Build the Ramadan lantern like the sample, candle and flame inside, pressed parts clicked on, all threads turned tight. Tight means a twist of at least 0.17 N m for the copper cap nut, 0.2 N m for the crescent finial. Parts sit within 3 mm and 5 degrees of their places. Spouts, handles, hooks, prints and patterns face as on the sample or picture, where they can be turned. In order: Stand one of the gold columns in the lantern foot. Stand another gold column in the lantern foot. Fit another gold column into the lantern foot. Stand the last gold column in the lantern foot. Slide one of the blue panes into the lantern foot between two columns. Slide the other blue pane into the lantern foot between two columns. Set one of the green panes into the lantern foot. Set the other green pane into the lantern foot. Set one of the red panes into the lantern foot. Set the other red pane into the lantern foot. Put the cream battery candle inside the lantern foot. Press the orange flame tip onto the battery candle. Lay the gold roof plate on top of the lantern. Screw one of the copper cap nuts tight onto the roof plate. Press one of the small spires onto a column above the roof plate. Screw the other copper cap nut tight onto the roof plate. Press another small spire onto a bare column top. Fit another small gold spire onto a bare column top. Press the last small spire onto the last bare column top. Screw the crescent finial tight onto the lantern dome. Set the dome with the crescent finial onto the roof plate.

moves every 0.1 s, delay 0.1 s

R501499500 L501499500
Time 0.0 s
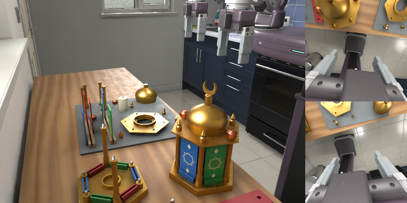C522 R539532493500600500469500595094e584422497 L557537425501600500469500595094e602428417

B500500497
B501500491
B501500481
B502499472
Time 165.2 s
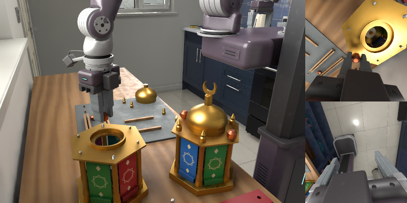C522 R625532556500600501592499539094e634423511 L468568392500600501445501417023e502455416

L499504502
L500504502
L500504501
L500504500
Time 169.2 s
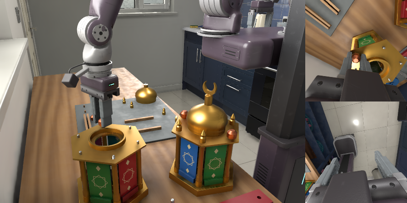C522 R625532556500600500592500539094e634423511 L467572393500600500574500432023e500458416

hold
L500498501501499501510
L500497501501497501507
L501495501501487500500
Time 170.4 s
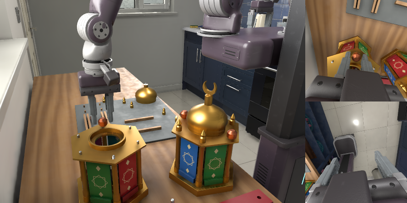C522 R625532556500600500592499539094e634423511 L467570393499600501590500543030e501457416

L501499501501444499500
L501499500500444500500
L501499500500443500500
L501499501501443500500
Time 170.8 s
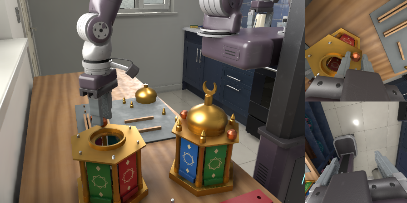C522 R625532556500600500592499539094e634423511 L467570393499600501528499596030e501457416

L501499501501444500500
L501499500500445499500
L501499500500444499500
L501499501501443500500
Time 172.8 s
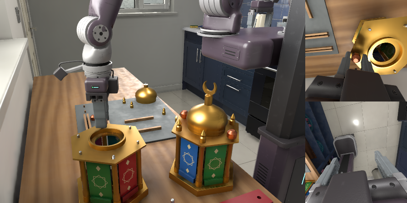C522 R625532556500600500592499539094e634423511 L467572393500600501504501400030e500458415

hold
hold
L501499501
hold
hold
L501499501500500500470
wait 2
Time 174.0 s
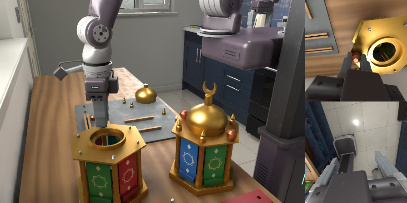C522 R625532556500600501592499539094e634423511 L467572393500600501500501400023e500458416

L501499502499541501500
L501499502499551501500
L501499501499555500500
L501499501499557500500
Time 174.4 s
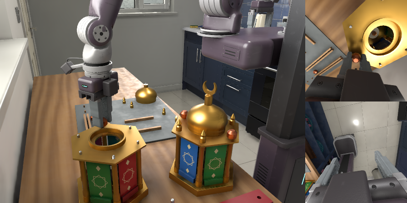C522 R625532556500600501592499539094e634423511 L467572393500600501442501419023e500457416

L501499501499557501500
L501499501499556501500
L501499501499556501500
L500499501500556502500
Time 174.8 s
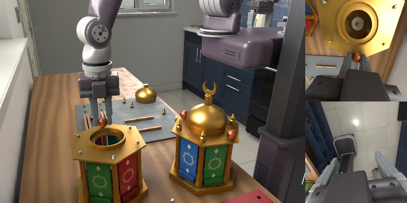C522 R625532556500600501592499539094e634423511 L468572393501600501400501490023e500458416

Re500499500 L500499501500556502500e503502502
L500499501500557502500
L500499501500557502500
L500499501500556501500
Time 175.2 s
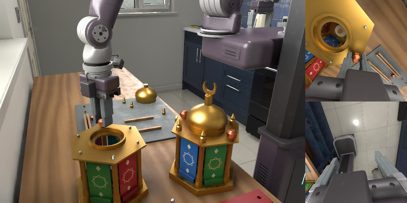C522 R625532556500600501592499539094e634422511 L468572393501600501420500560023e500458416

L499499501500556501500
L499499501500553501500
L499499501500540501500
L499499502500527501500
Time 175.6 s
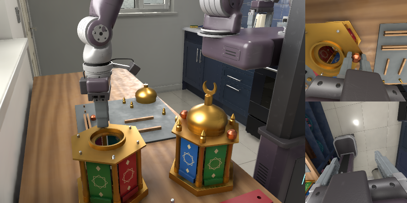C522 R625532556500600501592500539094e633422512 L468572393501600501497500600023e500458416

L499499502500520501500
L499499502500518501500
L499499502500518501500
L499499502500521501500
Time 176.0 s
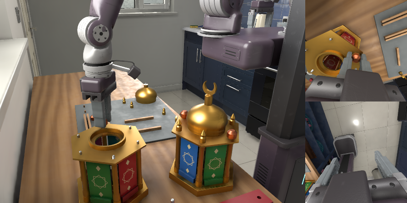C522 R625532556500600501592500539094e633422512 L468572393500600500527499596023e500458416

L499499502500534501500
L499499502500548501500
L499499502500555501500
L500499503500556501500
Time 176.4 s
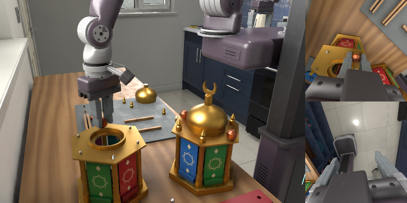C522 R625532556500600501592500539094e633422512 L468572393500600501576499565023e500458416

L500499503500555501500
L500500503500555501500
L500500503500556501500
L500500503500555501500
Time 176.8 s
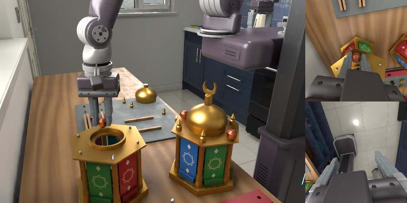C522 R625532556500600501592499539094e633422512 L468572393500600501599500488023e500458416

L501500503500546501500
L501499503500535501500
L501499503501519501500
L501499503501506501500
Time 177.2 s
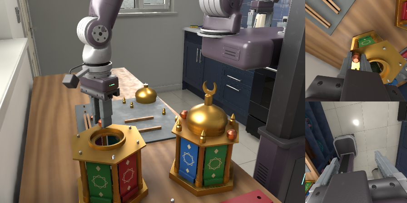C522 R625532556500600501592499539094e633422512 L467572393500600500574500433023e500458416

hold
hold
L501498503501499501510
L501497503501497501507
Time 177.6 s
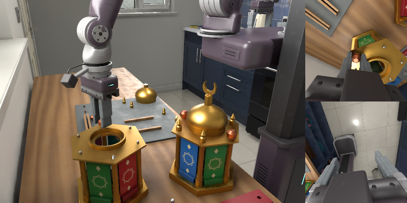C522 R625532556500600501592499539094e634422512 L467572393500600500573500431024e500458416

L501495502501487501500
L501495500500474500500
L501496500500459500500
L501498500501449500500
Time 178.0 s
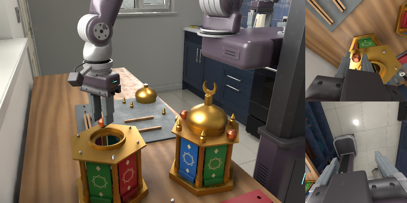C522 R625532556500600500592500539094e634422512 L467571394500600501589501454030e501457416

L501499500501445500500
L501499500500444499500
L501499501500444499500
L501499501500444500500
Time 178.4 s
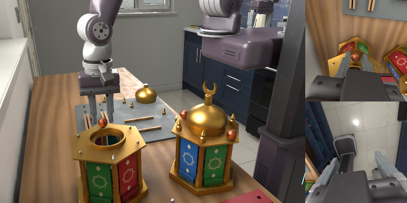C522 R625532556500600501592499539094e633422512 L468571393500600501594500534030e501457416

L501499501501444500500
L501499501501444500500
L501499500500444500500
L501499500500444500500
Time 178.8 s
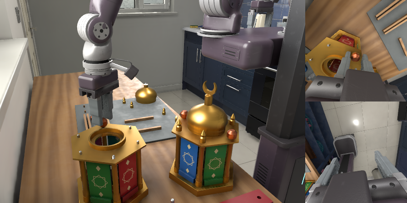C522 R625532556500600500592499539094e633422512 L467571394500600501547499588030e501457416

L501499501501443500500
L501499501501444500500
L501499500501444499500
L500499500500444499500
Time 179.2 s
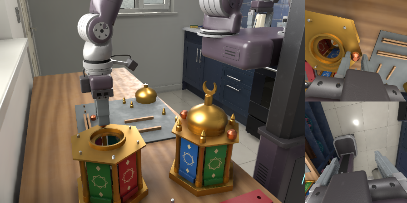C522 R625532556500600500592499539094e633422512 L468571394499600501456499590030e501457416

L500499500500444500500
L501499501500443500500
L502499501501443500500
L501499501501444500500
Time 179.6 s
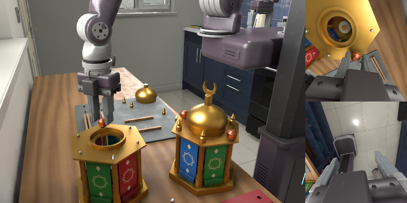C522 R625532556500600500592499539094e633422512 L467571393500600501404500528030e500457416

L501499500500444500500
L501499500500443500500
L501499501500443500500
L501499501500444500500
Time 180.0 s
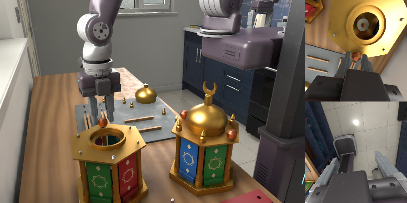C522 R625532556500600500592499539094e633422512 L467571393500600501410500456030e500457416

L501499500500444500500
L501499500501446500500
L501502501501454500500
L500505501500465500500
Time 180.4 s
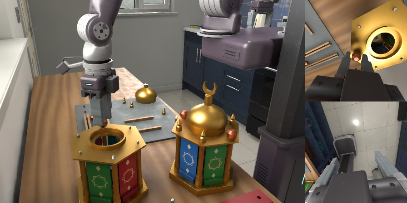C522 R625532556500600500592499539094e633422512 L468571393500600501471501404030e500457416

L500504500500481500500
hold
hold
hold
L501499501499500500470
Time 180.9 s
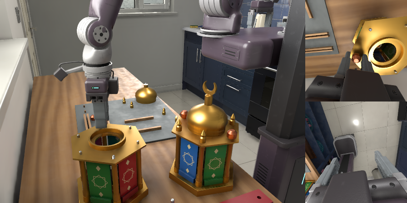C522 R625532556500600500592499539094e633422512 L467572393500600501504501400030e500458415

hold
L501499502500500500500
hold
L501499502500507500500
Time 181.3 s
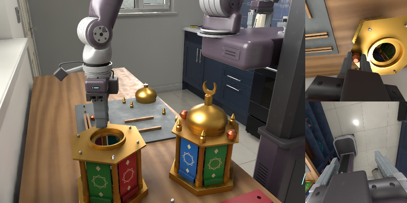C522 R625532556500600501592499539094e633422512 L467572393500600501504501400023e500458416

L501499502500519500500
L501499502500534500500
L501499502500547500500
L501499501499554501500
